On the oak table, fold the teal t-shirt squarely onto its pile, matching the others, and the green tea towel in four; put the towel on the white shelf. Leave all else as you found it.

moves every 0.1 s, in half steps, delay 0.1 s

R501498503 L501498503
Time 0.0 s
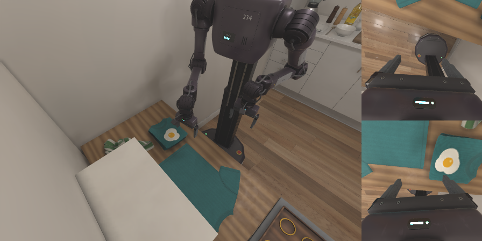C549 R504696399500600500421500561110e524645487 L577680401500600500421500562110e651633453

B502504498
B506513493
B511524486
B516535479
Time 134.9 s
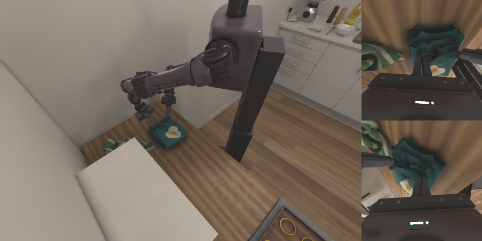C549 R474712443491579439544558569002e549649512 L452712424539590479579478557004e462608391

R493500508 L494500506
R493500508 L496500507e506496531
R496500507 L497500505e505494528
L496498503e504500518
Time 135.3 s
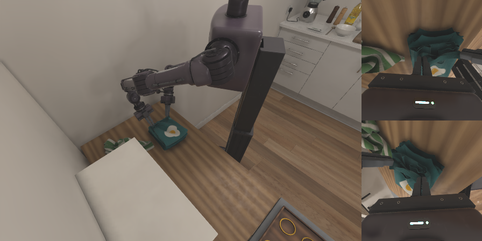C549 R472712445491579439543558569002e548648513 L450712426539590479580478557004e463607395

Le503502511
hold
hold
hold
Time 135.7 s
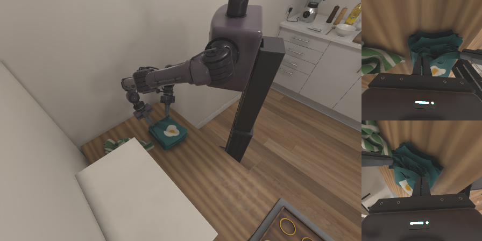C549 R472712446491579439543558569002e548648513 L449712426539590479580478557004e463607396

hold
L505498496
hold
hold
L504498497
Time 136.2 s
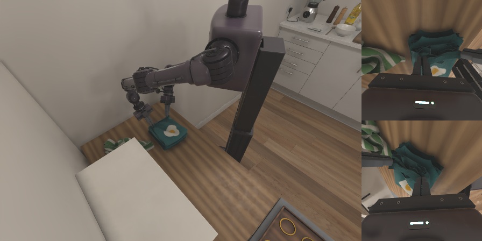C549 R472712446491579439543558569002e548648513 L449712426539590479580478557004e463607396

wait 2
R500498500500500500510 L503498499500500500505
R501498503 L501498498500500500509
R501496503 L501498498e501494514
R500496504500500500515 L500498500500500500515
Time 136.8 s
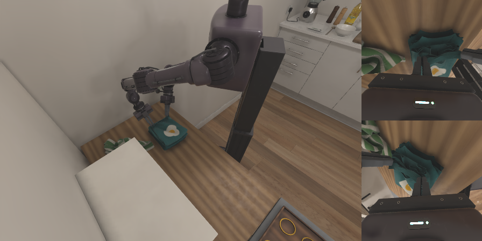C549 R472712446491579439544558569002e548648513 L449712426539590479580478557004e463607396

R498496504 L499496502
R499496506500500500503 L499496502500500500504
R499492506 L496494503
R498490508 L496494503
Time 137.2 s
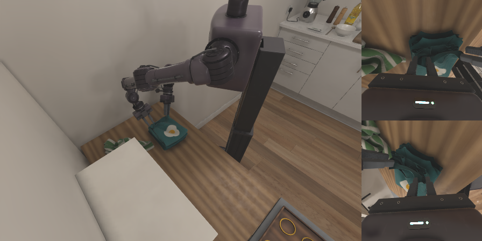C549 R471712447491579439544558569020e547648514 L448712427539590479580478557023e463606398

R498490508502500501500 L498492504502500501500
R499490506506498501500 L497490501503500504500
R500486504512496504500 L496486498505500507500
R501484507516494504503 L498482499508500511500
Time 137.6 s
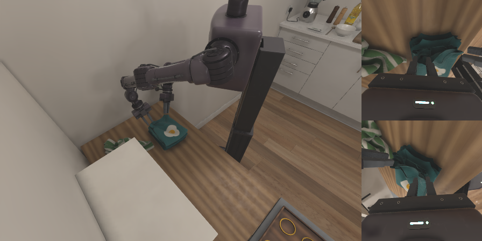C549 R470710449491580441543557570020e547647515 L446711428538590480580478556023e463605398

R501482507519492506500 L497480501510500515500e479470450
R501480507521492507500 L496478503510500515500
R502488505513494505500 L499486502506500510500
L502494501
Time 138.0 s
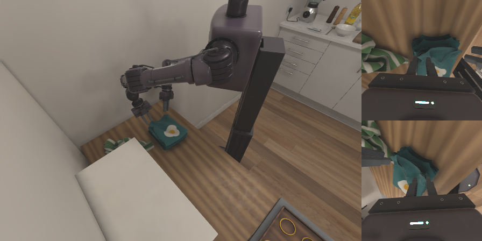C549 R470706451490587452537548580023e544646516 L445707428529595486582483555023e459599386

hold
hold
R503498499
hold
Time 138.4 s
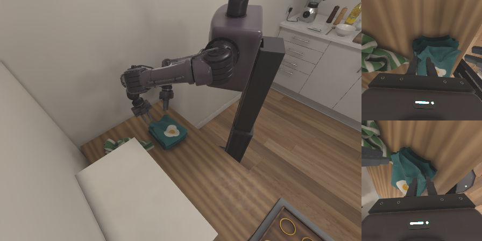C549 R470706451490588453535547581023e544646516 L445706428528595487582484555023e458598385

hold
hold
hold
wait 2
L502498501
